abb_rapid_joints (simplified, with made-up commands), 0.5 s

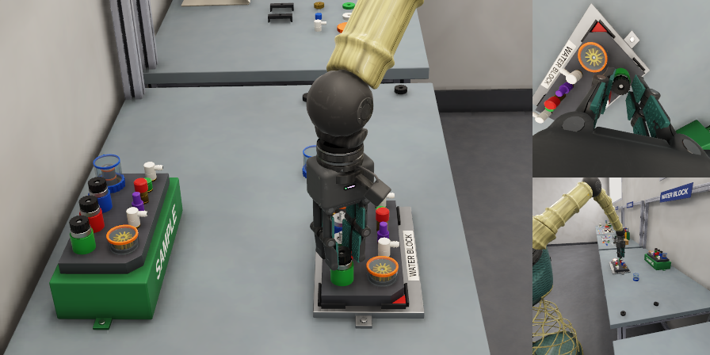R joints 130 -8 18 85 -12 -46 116, 823 21 950, 1 0 -100, 100 1 1, 30. Torso joints 640. Camera 1275 919 1684, -31 -80 -52, -92 39 -5
MoveAbsJ [129.9,-8.4,17.9,84.6,-12.2,-45.7,115.8], v10, fine, tool0;
g_MoveTo 29.7;
Set_torso [640.3];

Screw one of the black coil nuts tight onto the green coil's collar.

MoveAbsJ [125.5,1.3,30.1,84.5,-32.7,-50.1,66.0], v100, fine, tool0;
